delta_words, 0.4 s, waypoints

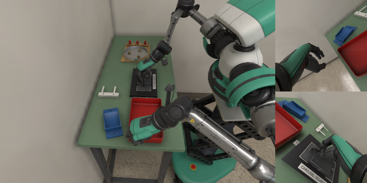R 21 621 722, -4 100 -2, -99 -4 -12, 0, tips 14 39 124, 23 54 125, 6 54 126, -10 43 56, -22 41 51. L 4 526 291, 0 100 0, 100 0 -8, 21, tips 15 -29 124, 24 -65 125, 6 -64 125, -10 -40 66, -22 -39 60. Base. Camera 695, -1 71 71, 100 2 0

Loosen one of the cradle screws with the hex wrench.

R left 16 up 1 near 8 tipnear 1 ccw 35t502515495i498492497m500492496r500500500l501500501 L near 1 tipaway 0 open 1t500500500i500501500m500500500r500500500l500500500
